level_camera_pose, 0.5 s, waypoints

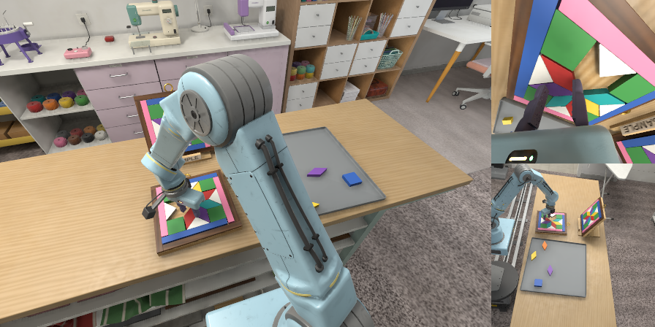R -184 588 398, 8 100 -4, -90 9 42, 40. Base. Head -17 45. Camera 1506, 0 71 71, 100 0 0
R454647350508600496410509542040 B500500500 E500500

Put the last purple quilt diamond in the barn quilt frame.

R472641358506600496412508548040
